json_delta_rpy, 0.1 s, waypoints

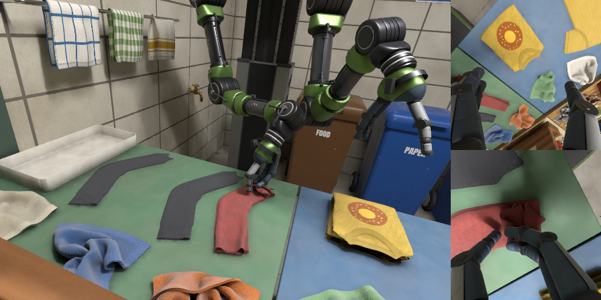R 408 158 833, 0 0 -100, -81 59 0, 10, tips 0 -50 145, 12 -22 131, -12 -24 131. L 484 435 1082, 12 12 -99, 71 69 17, 126, tips 0 75 145, 12 -74 147, -12 -74 147. Base. Camera 1111 264 1273, -86 -29 -43, -36 93 8

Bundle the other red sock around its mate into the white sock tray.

{"right": {"position": {"x": 3.3, "y": -3.0, "z": 22.0}, "rotation": {"roll": 0.2, "pitch": 0.5, "yaw": -0.5}, "grip": 0.07, "thumb": {"thumb_x": 0.0, "thumb_y": -0.1, "thumb_z": -0.1}, "index": {"index_x": 0.0, "index_y": -0.3, "index_z": -0.3}, "middle": {"middle_x": 0.0, "middle_y": -0.3, "middle_z": 0.1}}, "left": {"position": {"x": -0.1, "y": 0.0, "z": 0.3}, "rotation": {"roll": 0.2, "pitch": -0.1, "yaw": 0.3}}, "base": {"forward": -0.4, "left": 0.1, "turn_left": 0.0}}
